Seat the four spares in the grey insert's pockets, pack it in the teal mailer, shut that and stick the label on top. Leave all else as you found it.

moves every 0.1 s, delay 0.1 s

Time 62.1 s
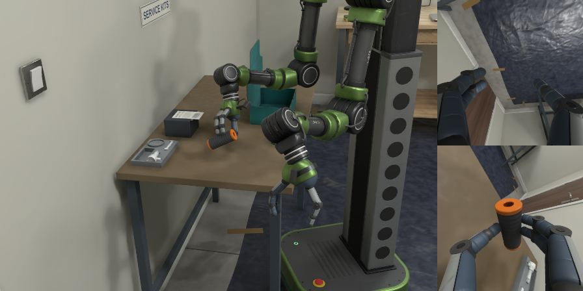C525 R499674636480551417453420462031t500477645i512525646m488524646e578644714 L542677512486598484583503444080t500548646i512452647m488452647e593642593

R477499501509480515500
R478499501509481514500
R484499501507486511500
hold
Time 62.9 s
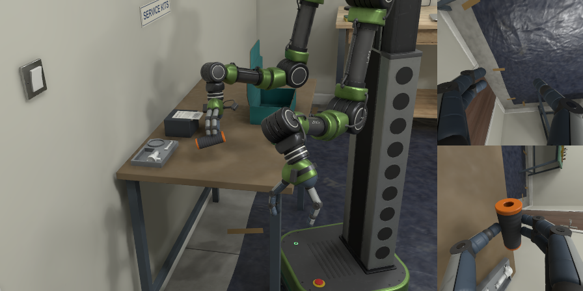C525 R489674636491559420484420442031t500477645i512525646m488524646e568642708 L542677512486598484583503444080t500548646i512452647m488452647e593642593

R493500501502494504500
R485500501505488509500
R478500501507483512500
R476500501509481514500
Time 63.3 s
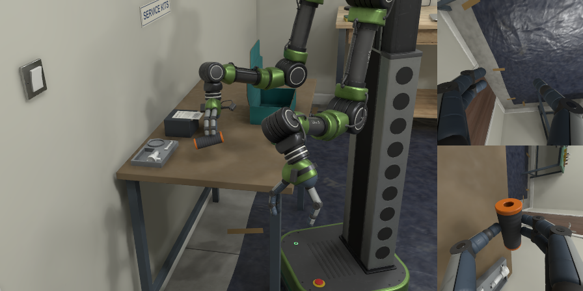C525 R487674636494561421492421439031t500477645i512525646m488524646e566642708 L542677512486598484583503444080t500548646i512452647m488452647e593642593

R475500501509481514500
R475499502510481515500
R474499502510481515500
R473500502510480515500
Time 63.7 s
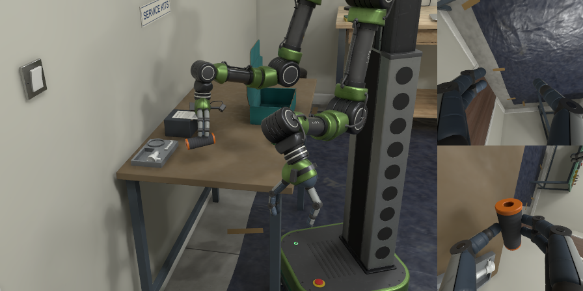C525 R478675636500569428520429432031t500477645i512525646m488524646e557639703 L542677512486598484583503444080t500548646i512452647m488452647e593642593

R472500502510480514500
R471500503511481514500
R470500503511481514500
R470500504511481514500
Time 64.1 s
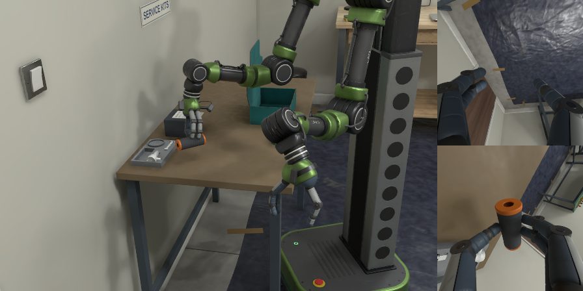C525 R470675637504576435542440432031t500477645i512525646m488524646e552636700 L542677512486598484583503444080t500548646i512452647m488452647e593642593

R469500505511481514500
R468500506512481514500
R466500507512481514500
R464500508512481514500
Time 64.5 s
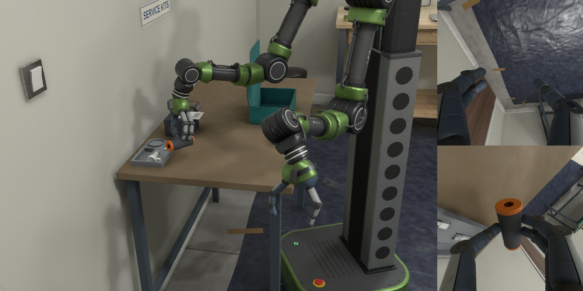C525 R460676639505584446563456436031t500477645i512525646m488524646e546633697 L542677512486598484583503444080t500548646i512452647m488452647e593642593

R462500510512481513500
R461500512512481513500
R460500514512481513500
R458499516512481513500
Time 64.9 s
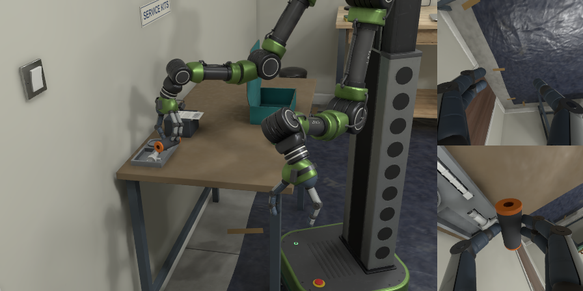C525 R448676642503591458581473447031t500477645i512525646m488524646e539628694 L542677512486598484583503444080t500548646i512452647m488452647e593642593

R455499519512480513500
R454500521511480513500
R457504521510481512500
R462508520508484510500
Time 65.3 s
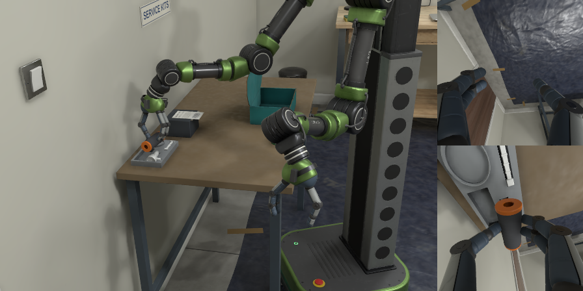C525 R434677647498595470593491464031t500477645i512525646m488524646e531622693 L542677512486598484583503444080t500548646i512452647m488452647e593642593

R474515514506489507500
R485520509
R495517505
R499510502
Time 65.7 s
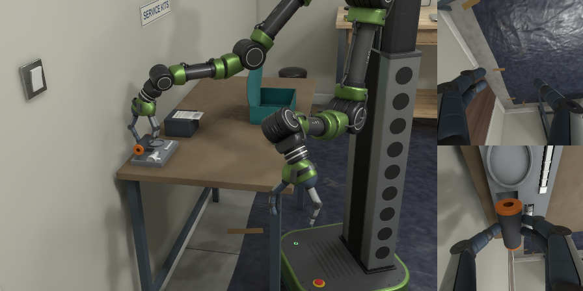C525 R425682652495597476597499475031t500477645i512525646m488524646e525617693 L542677512486598484583503444080t500548646i512452647m488452647e593642593

hold
hold
hold
hold
R502502501502500500500
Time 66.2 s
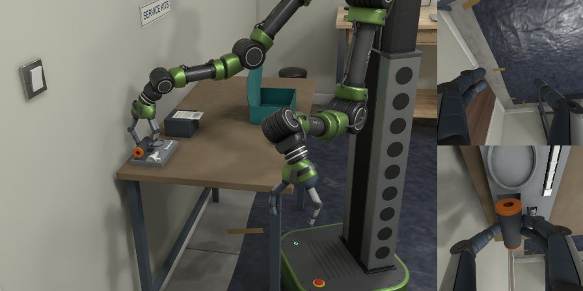C525 R425684652494597476597500475031t500477645i512525646m488524646e525617693 L542677512486598484583503444080t500548646i512452647m488452647e593642593

R502506500504499499500
R502507500504499499500
R501508500
R501507500
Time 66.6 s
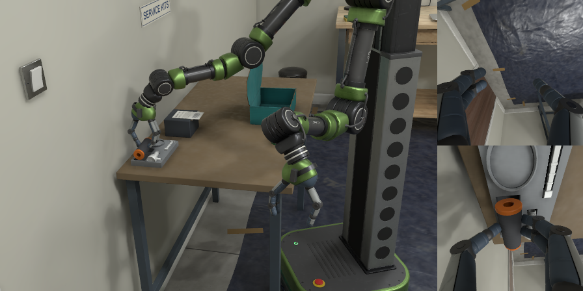C525 R425686651495598480597500476031t500477645i512525646m488524646e524615692 L542677512486598484583503444080t500548646i512452647m488452647e593642593

R501507500499500501500
R501507501497500501500
R501507502495500501500
R501506503494500502500
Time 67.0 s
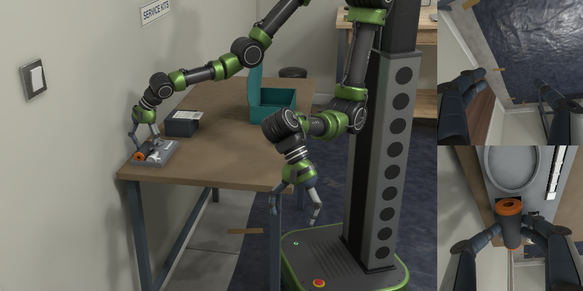C525 R425688651495598479597500476031t500477645i512525646m488524646e523615691 L542677512486598484583503444080t500548646i512452647m488452647e593642593

R502506503494500502500t500510498i500490498m500491498
R502504503t500503499i500497499m500497499
Rt500499500i500501500m500501500
Rt500498500i500502500m500502500
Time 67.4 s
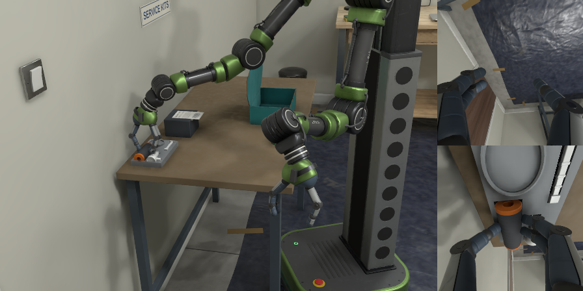C525 R425690652493596473597500476032t500476645i512526646m488524646e525617693 L542677512486598484583503444080t500548646i512452647m488452647e593642593

R501500501499500500500t500497500i500504500m500504500
Rt500497500i500505500m500505500
Rt500493500i500508500m500506500
Ri500509500m500505500
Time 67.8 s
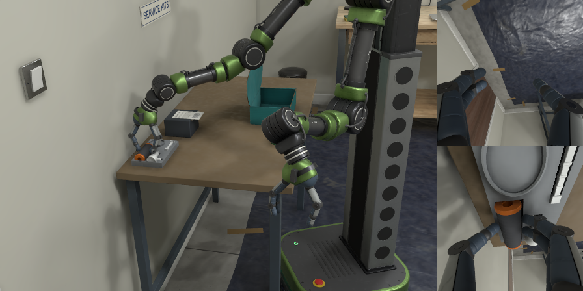C525 R425690652493596473597500476040t500471645i512529646m488529646e525617694 L542677512486598484583503444080t500548646i512452647m488452647e593642593

Ri500509501
Ri500507501
hold
Ri500505501
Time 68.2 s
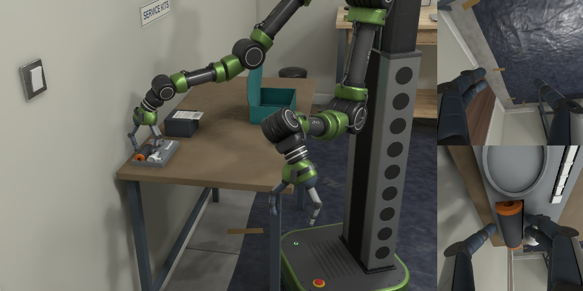C525 R425690652493596472597500476049t500467645i512534646m488532646e525617694 L542677512486598484583503444080t500548646i512452647m488452647e593642593

hold
Rt500499500i500504501
hold
hold
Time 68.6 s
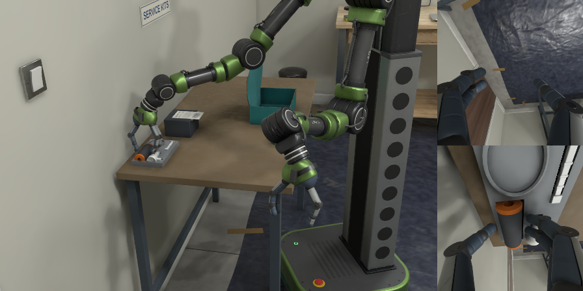C525 R425690652493596472597500476050t500467645i512535646m488532646e525617694 L542677512486598484583503444080t500548646i512452647m488452647e593642593

R502488501i500503501
R502475501
R506462501i500499500
R513457501500501500500t500494500i500501499m500506500
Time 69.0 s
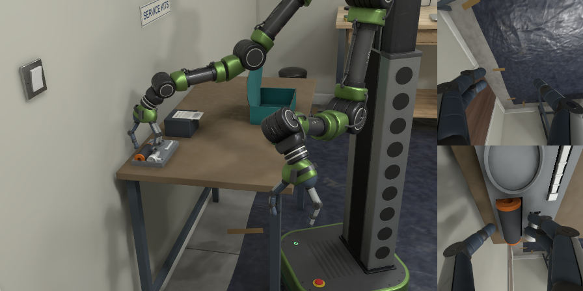C525 R425685652493596472597500476051t500466645i512537647m488532646e527619694 L542677512486598484583503444080t500548646i512452647m488452647e593642593

R532467500501503501500t500486500i500509499m500514500
R550480500502504501500
R565492500502504501500
R572497502502505501500t500497500i500503500
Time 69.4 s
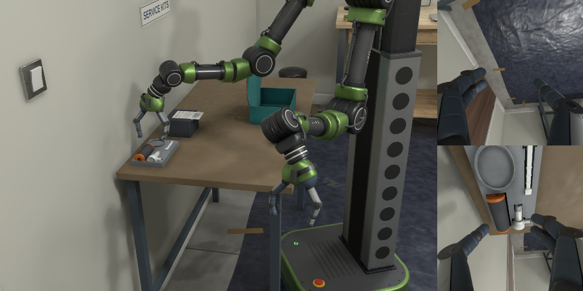C525 R435677651491596474596501473072t500454645i512544646m488544647e534625696 L542677512486598484583503444080t500548646i512452647m488452647e593642593

R574498504502504501500
R574499507502504502500
R574499510502504502500
R574500512
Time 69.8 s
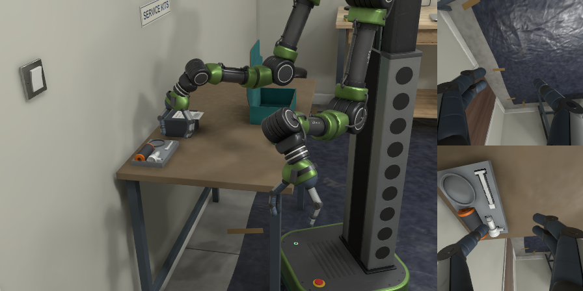C525 R457676652488596476595504469076t500453645i512546646m488546646e553637700 L542677512486598484583503444080t500548646i512452647m488452647e593642593

R573500514501503501500
R573500517500503501500
R572500519500502502500
R572500520499502502500
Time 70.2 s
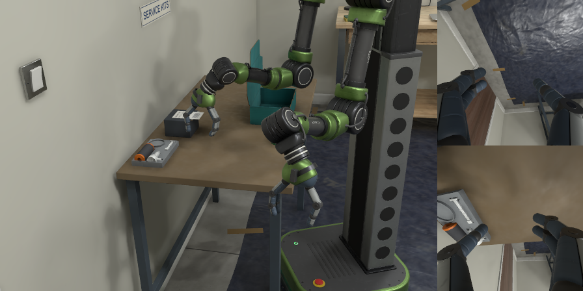C525 R480676656485596478594506466076t500453645i512546646m488546646e572643708 L542677512486598484583503444080t500548646i512452647m488452647e593642593

R571501522
R571501523499501501500
R570502523498501500500
R570502524498501500500
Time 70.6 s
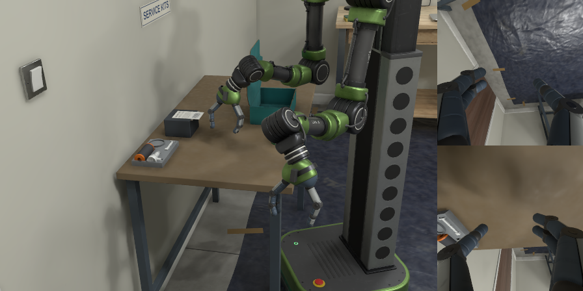C525 R502677663483596477593508464076t500453645i512546646m488546646e590644721 L542677512486598484583503444080t500548646i512452647m488452647e593642593

R570503524497501500500
R570504524497501499500
R570506523497501498500
R569507521497502497500
